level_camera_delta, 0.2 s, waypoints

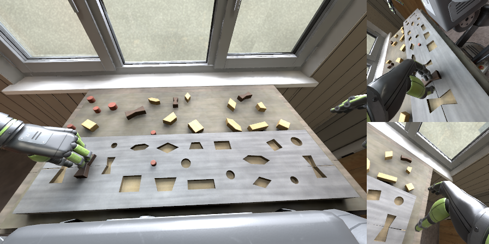R 458 265 203, 0 100 1, 12 -1 99, 96, tips 15 -12 123, 21 106 124, 4 106 125, -13 107 122, -28 104 102. L -307 343 127, -6 100 -2, -99 -6 -10, 19, tips 15 -29 125, 23 -61 124, 6 -64 125, -10 -41 64, -22 -40 56. Base. Head -2 51. Camera 426, 0 78 63, 100 0 0

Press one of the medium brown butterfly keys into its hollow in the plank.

R501500500500500500500 L501517499500500500503t499501499i501495501m500498500r500501502l500500502
